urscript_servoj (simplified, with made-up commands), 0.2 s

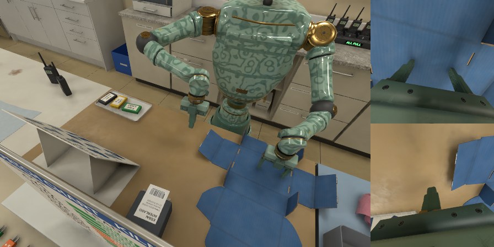R joints 87 46 -99 119 89 -92 107, 450 -187 103, 24 -2 -97, 5 100 -1, 0. L joints 45 22 -42 84 84 -125 70, 511 188 17, 0 0 -100, 18 98 0, 86. Torso joints 334. Base. Camera 1026 -59 717, -67 -18 -72, -30 95 4
right: servoj([1.5107, 0.8031, -1.7214, 2.0694, 1.5534, -1.6091, 1.8738])
right: rq_move(255)
left: servoj([0.7936, 0.3832, -0.7304, 1.4597, 1.4673, -2.1861, 1.2139])
left: rq_move(55)
set_torso([0.334])
set_base([0.000, 0.000, 0.0000])

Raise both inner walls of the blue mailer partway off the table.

right: servoj([1.5109, 0.8021, -1.7217, 2.0693, 1.5534, -1.6097, 1.8750])
left: servoj([0.7877, 0.4363, -0.6842, 1.4992, 1.4334, -2.1237, 1.1271])
left: rq_move(131)
set_base([0.000, 0.000, 0.0001])
